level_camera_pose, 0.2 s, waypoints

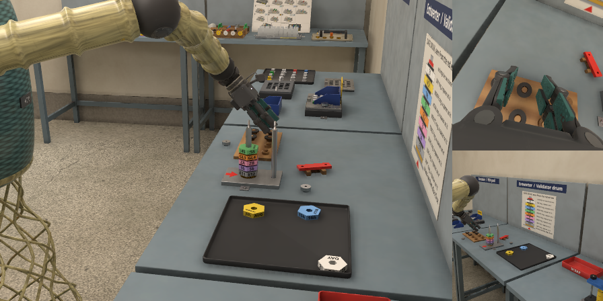R 132 520 1594, 65 75 -12, -18 0 -98, 48. Base. Camera 591, 0 36 93, 100 1 0
R533630649565575488482500402048 B500500500

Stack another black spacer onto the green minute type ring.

R535632648
